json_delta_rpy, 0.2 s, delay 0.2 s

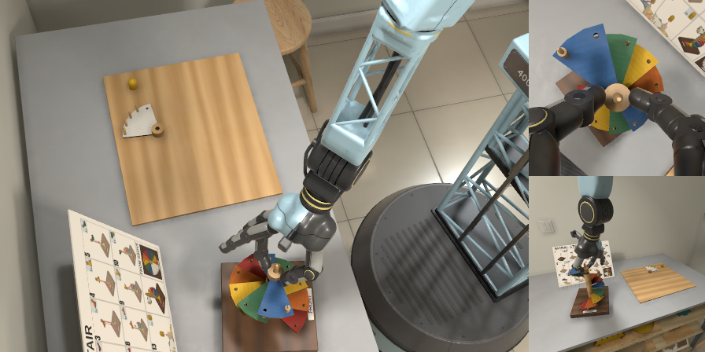R 696 -2 247, 43 18 -89, 44 -90 4, 22, tips 0 -24 176, 30 99 175, 0 22 178, -30 95 176. Camera 987 344 1433, -27 -39 -88, -88 47 6

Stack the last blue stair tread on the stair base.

{"arm": {"position": {"x": -0.2, "y": 0.2, "z": -4.5}, "rotation": {"roll": 0.1, "pitch": 0.0, "yaw": -3.1}, "grip": 0.05}}
